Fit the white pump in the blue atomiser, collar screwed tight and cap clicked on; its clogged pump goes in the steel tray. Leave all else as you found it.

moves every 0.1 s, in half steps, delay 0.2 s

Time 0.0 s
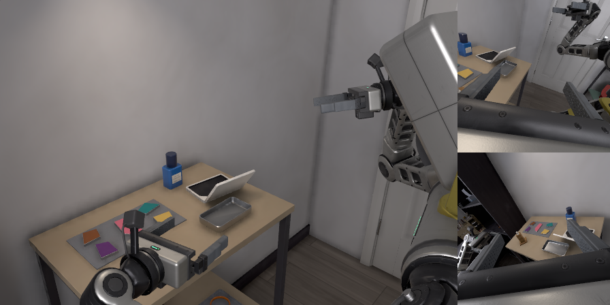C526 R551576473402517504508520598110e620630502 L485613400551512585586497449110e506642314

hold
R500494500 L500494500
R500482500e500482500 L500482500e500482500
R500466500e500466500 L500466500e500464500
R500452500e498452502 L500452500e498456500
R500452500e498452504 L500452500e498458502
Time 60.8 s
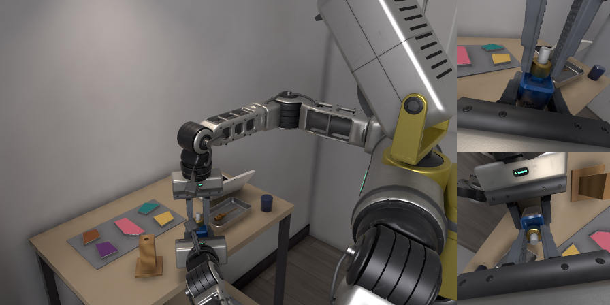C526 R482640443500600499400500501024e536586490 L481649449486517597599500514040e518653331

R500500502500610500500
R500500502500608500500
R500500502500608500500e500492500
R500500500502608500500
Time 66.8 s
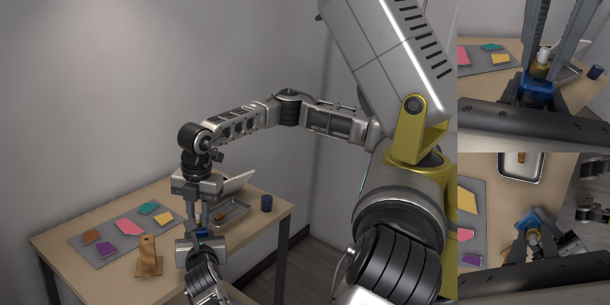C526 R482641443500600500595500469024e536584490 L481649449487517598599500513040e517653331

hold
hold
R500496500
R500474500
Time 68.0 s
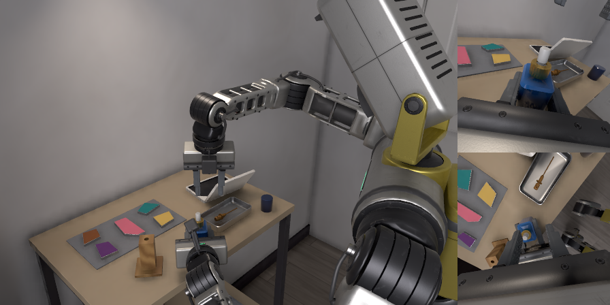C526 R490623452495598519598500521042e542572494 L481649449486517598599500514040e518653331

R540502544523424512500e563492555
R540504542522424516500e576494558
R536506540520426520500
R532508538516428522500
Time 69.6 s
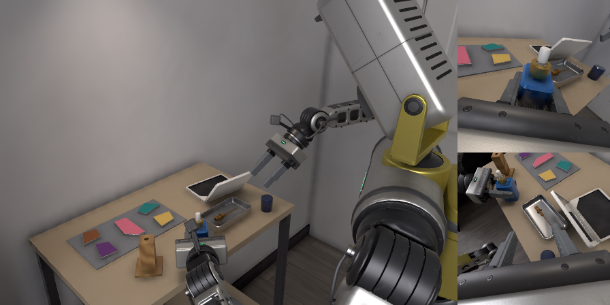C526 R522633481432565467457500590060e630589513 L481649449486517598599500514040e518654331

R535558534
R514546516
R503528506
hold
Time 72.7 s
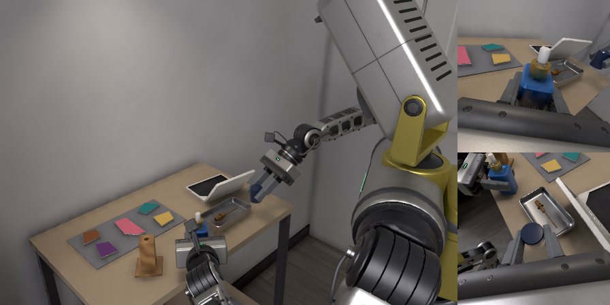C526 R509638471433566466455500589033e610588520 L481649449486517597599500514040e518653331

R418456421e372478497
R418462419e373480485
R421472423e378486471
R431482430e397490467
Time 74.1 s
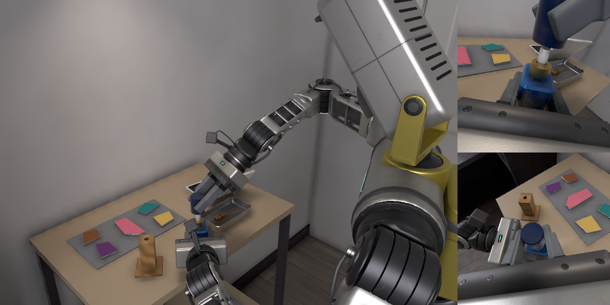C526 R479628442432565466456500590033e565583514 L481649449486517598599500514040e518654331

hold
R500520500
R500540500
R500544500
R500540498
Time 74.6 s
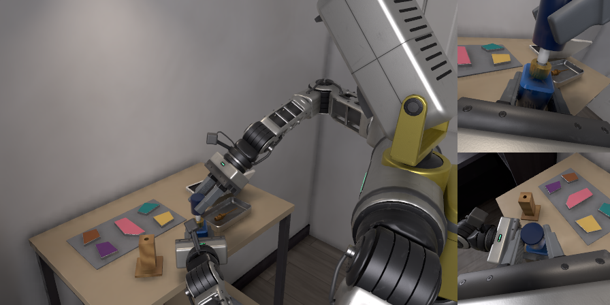C526 R479632442432566466456500590033e564586514 L481649449486517598599500514040e518654331

R500534498
R500528500e496510498
R502534502
R502542502
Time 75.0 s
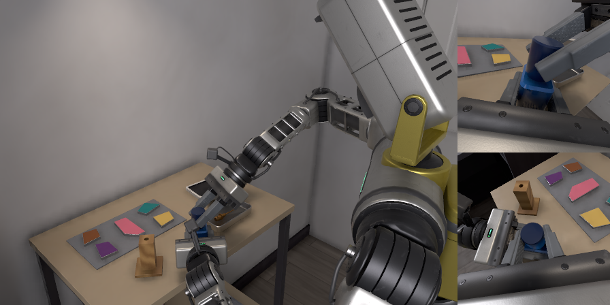C526 R479638441432564466455500590033e564590513 L481649449486517598599500514040e518654331

R502544502
hold
hold
R502526502
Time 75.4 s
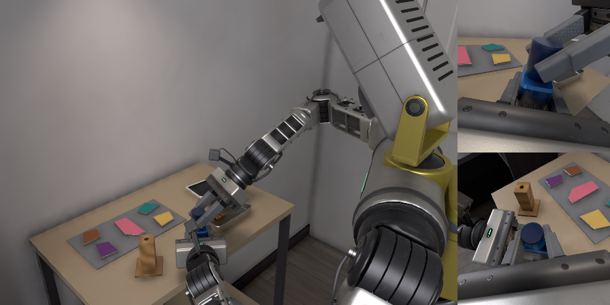C526 R479638441430562465455499589033e565591514 L481649449486517598599500514040e518654331

R502512502
R502504502
R502498502
hold
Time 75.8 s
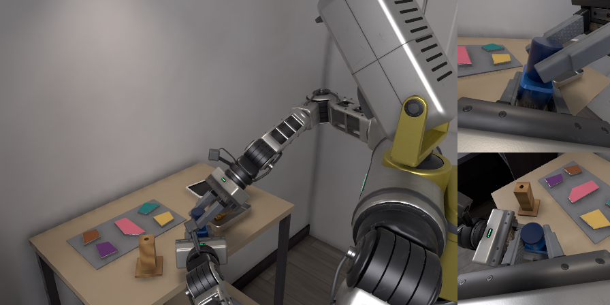C526 R479638441431564466455500589032e564590514 L481649449486517598599500514040e518654331

hold
hold
R502500500500500498530 L498500498500500502540
R504498502 L498500496
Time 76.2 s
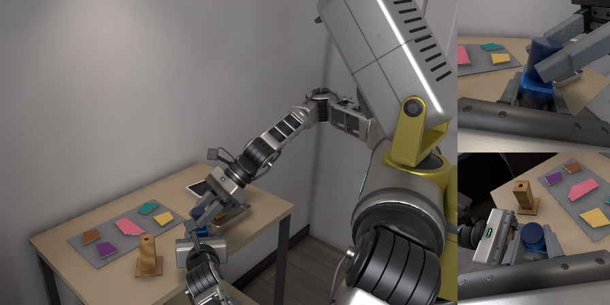C526 R479638442432565466456500590032e564590513 L481649449487517598599499514040e518654331

R519480510 L502494478
R537458516 L508486459
R550432523e554454520 L513470437
R555416528 L512454421
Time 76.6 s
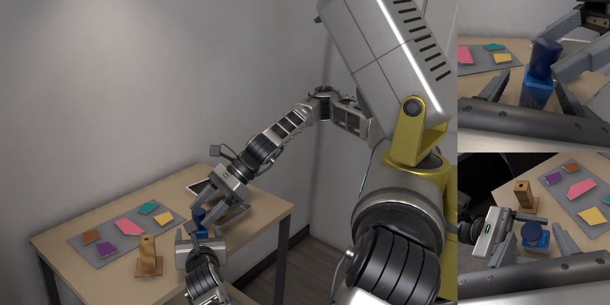C526 R483633444432565466456500590062e568587515 L481647444486517598599500514080e519653327

R546424523 L513444417
R533448515 L514444425
R515472508 L510452443
L506466460
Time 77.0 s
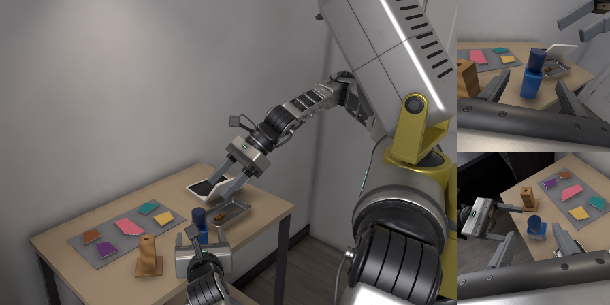C526 R494617449432565466456500590062e581579519 L484635425486517597599500514080e521646310

R500500500 L502484480
hold
hold
hold
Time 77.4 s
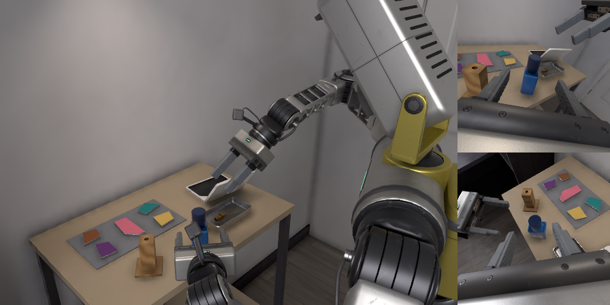C526 R494616449432565466456500590062e582578519 L485632421486518598599500514080e521642305

hold
hold
hold
hold
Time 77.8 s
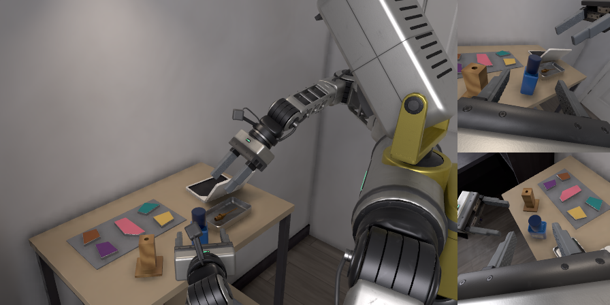C526 R494617449432565466456500590062e582578519 L485632422486517598599500514080e521642305

hold
hold
hold
hold
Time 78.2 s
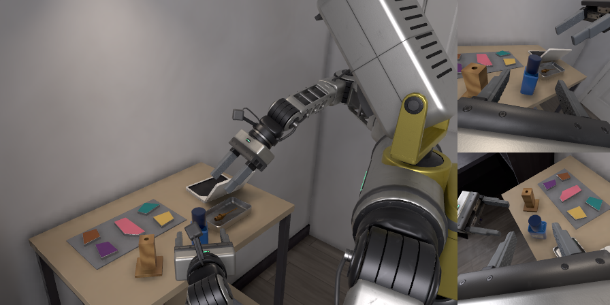C526 R494617449432565466456500590062e582578519 L485632422486517598599500514080e521642305

done
